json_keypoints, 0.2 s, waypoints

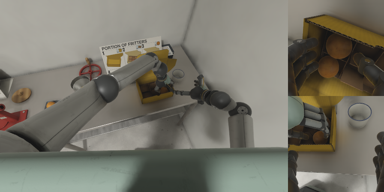R 532 -262 998, 70 29 -65, 35 -94 -5, 126, tips 0 -75 145, 23 74 147, 0 74 147, -23 74 147. L 605 -150 902, 16 -23 -96, -45 85 -28, 61, tips 0 39 145, 23 -37 147, 0 -40 146, -23 -37 146. Base. Camera 122 -4 1615, 51 -1 -86, -2 -100 0
{"right": {"points": [447.6, -297.1, 1076.2, 506.5, -193.4, 1002.0, 557.3, -330.2, 994.9], "thumb": [0.0, -75.5, 144.9], "index": [23.0, 73.6, 146.7], "middle": [0.0, 73.6, 146.7], "ring": [-23.0, 73.6, 146.7]}, "left": {"points": [585.7, -122.6, 1016.7, 586.9, -115.5, 890.2, 623.2, -184.5, 912.8], "thumb": [0.0, 39.0, 144.9], "index": [23.0, -36.9, 146.6], "middle": [0.0, -39.9, 146.3], "ring": [-23.0, -36.8, 146.4]}, "base": [0.0, 0.0, 0.000]}

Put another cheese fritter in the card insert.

{"right": {"points": [447.6, -296.3, 1076.3, 506.5, -192.8, 1001.9, 557.2, -329.6, 995.0], "thumb": [0.0, -75.3, 145.1]}, "left": {"points": [577.2, -106.4, 1055.1, 578.4, -102.6, 928.6, 618.8, -167.9, 952.6], "thumb": [0.0, 39.3, 145.0], "index": [23.0, -39.4, 146.6], "middle": [0.0, -38.3, 146.7], "ring": [-23.0, -38.1, 146.4]}}
